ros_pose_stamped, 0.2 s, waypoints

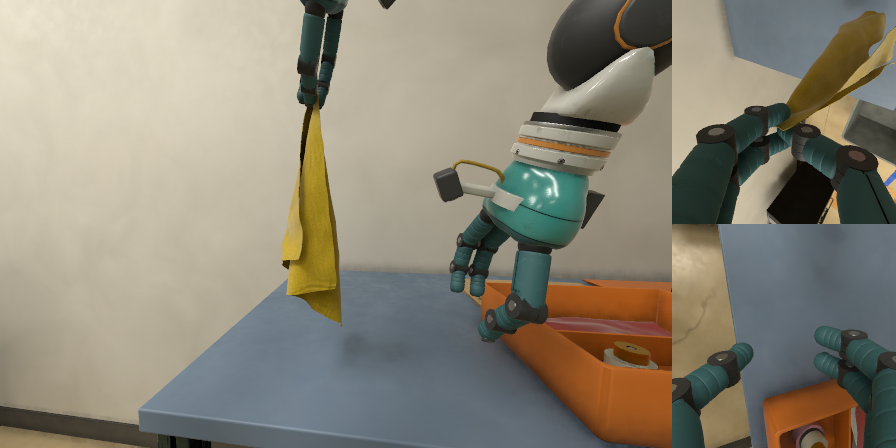R 476 -102 143, 35 19 -92, 94 -3 35, 48, tips 0 -33 145, 12 32 146, -12 32 146. L 536 94 396, 57 28 -77, -81 4 -59, 0, tips 0 3 145, 12 -3 148, -12 -1 146. Base. Head 8 4. Camera 199 13 245, 99 14 -7, 14 -99 0
right_pose: {position: {x: 0.4757, y: -0.1017, z: 0.1431}, orientation: {x: 0.691, y: 0.694, z: 0.194, w: 0.056}}
right_gripper: {position: 0.0476}
right_thumb: {thumb_x: 0.0000, thumb_y: -0.0331, thumb_z: 0.1454}
right_index: {index_x: 0.0115, index_y: 0.0316, index_z: 0.1465}
right_middle: {middle_x: -0.0115, middle_y: 0.0316, middle_z: 0.1462}
left_pose: {position: {x: 0.5364, y: 0.0940, z: 0.3958}, orientation: {x: -0.681, y: 0.649, z: -0.118, w: 0.317}}
left_gripper: {position: 0.0000}
left_thumb: {thumb_x: 0.0000, thumb_y: 0.0033, thumb_z: 0.1449}
left_index: {index_x: 0.0115, index_y: -0.0033, index_z: 0.1481}
left_middle: {middle_x: -0.0115, middle_y: -0.0006, middle_z: 0.1457}
base: {forward: 0.0000, left: 0.0000, turn_left: 0.000}
head: {pan: 0.140, tilt: 0.072}

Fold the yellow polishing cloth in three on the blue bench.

right_pose: {position: {x: 0.4796, y: -0.0945, z: 0.1525}, orientation: {x: 0.685, y: 0.687, z: 0.241, w: -0.019}}
right_gripper: {position: 0.0474}
right_thumb: {thumb_x: 0.0000, thumb_y: -0.0332, thumb_z: 0.1453}
right_index: {index_x: 0.0115, index_y: 0.0314, index_z: 0.1463}
right_middle: {middle_x: -0.0115, middle_y: 0.0311, middle_z: 0.1462}
left_pose: {position: {x: 0.5363, y: 0.0946, z: 0.4011}, orientation: {x: -0.679, y: 0.655, z: -0.133, w: 0.304}}
left_thumb: {thumb_x: 0.0000, thumb_y: -0.0129, thumb_z: 0.1354}
left_index: {index_x: 0.0115, index_y: 0.0136, index_z: 0.1394}
left_middle: {middle_x: -0.0115, middle_y: 0.0115, middle_z: 0.1396}
base: {forward: 0.0005, left: -0.0002, turn_left: 0.000}
head: {pan: 0.136, tilt: 0.084}
